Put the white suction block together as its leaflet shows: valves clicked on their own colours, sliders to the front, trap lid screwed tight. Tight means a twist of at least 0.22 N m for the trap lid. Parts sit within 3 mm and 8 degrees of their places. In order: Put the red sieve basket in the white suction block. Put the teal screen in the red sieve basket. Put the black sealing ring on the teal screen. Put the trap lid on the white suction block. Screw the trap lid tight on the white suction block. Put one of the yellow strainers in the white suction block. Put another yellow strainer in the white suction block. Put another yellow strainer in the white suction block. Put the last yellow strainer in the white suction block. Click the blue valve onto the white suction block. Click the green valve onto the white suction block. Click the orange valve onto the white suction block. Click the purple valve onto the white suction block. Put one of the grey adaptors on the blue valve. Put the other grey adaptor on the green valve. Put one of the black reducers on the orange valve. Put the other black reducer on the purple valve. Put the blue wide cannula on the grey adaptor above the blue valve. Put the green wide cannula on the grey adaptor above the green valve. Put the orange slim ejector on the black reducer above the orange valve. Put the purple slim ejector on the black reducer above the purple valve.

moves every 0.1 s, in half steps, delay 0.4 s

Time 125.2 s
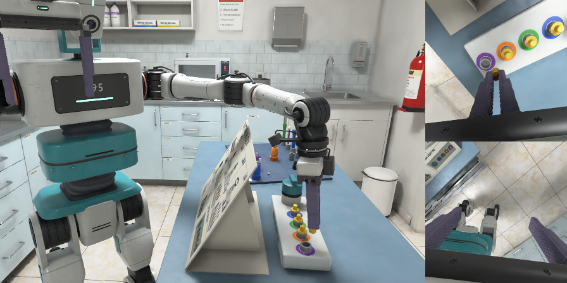C517 R423521399500600500422500438128e360488374 L558596405511599495541500591011e518527476

hold
hold
L500504500
L501506501
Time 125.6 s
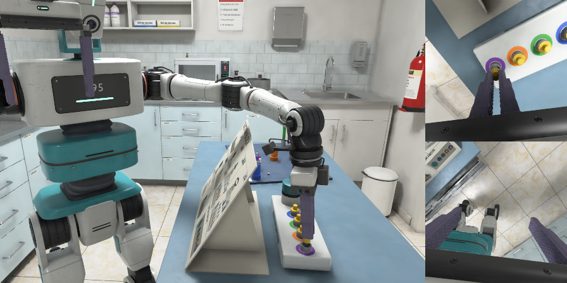C517 R423521399500600500422500438128e360488374 L556599403511599495540500592011e517529475

L501508501
L500506500
L500506500
L500506500
L500508500
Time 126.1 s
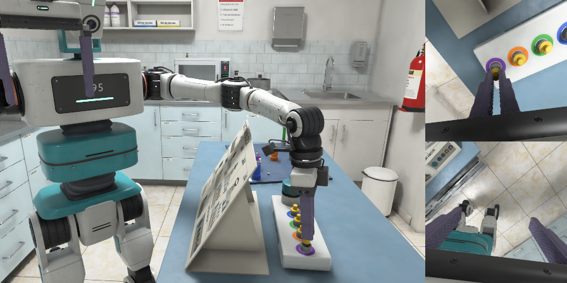C517 R423521399500600500422500438128e360488374 L556600403511599495540500592011e517529475

L500512500
L500514500
L500514500
hold
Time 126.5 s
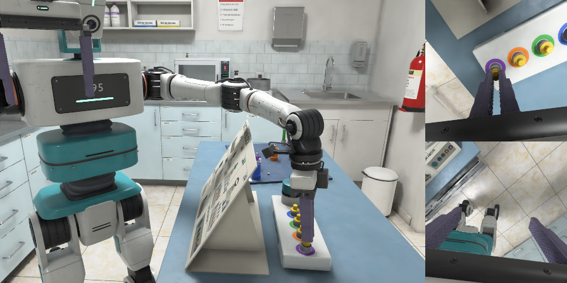C517 R423521399500600500422500438128e360488374 L556602403511599495540500592011e517530475

hold
L500502500500500500519
hold
hold
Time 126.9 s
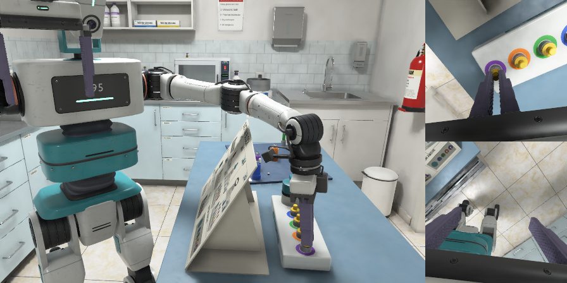C517 R423521399500600500422500438128e360488374 L556604403511599495540500592011e517531475

hold
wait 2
L500494500
L500474500
L500450503
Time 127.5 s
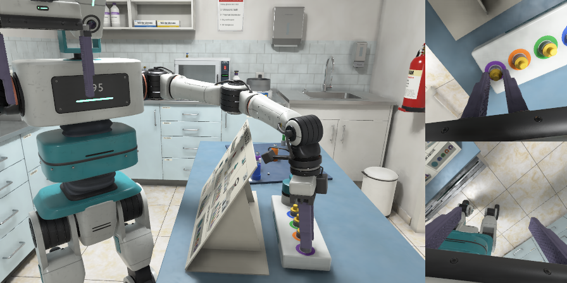C517 R423521399500600500422500438128e360488374 L556605403511599495540500592030e517531475

L499428523500504500500
L501420548501510501504
L501438578503516503500
L499464596501520504500
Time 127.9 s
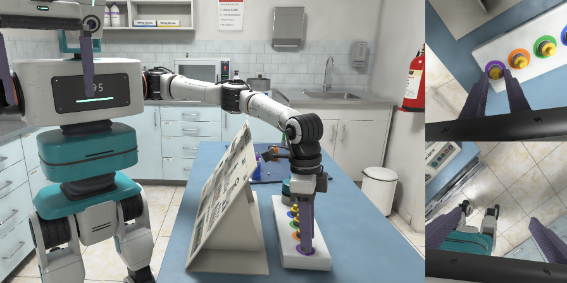C517 R423521399500600500422500438128e360488374 L556601404511599495540500591030e517529476

L500480606501522504500
L499488610503522503500
L499492610504522504500e513494605
L499492610504524504500
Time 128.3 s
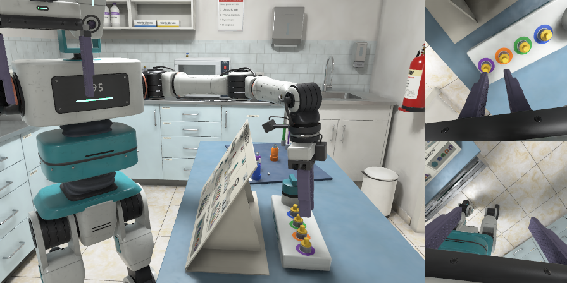C517 R422521399500600500422500438128e360488374 L556587416510599495548500587034e526523494

L497492612504524504500
L497492612504522504500
L497490609504522504500
L496490610504524504500
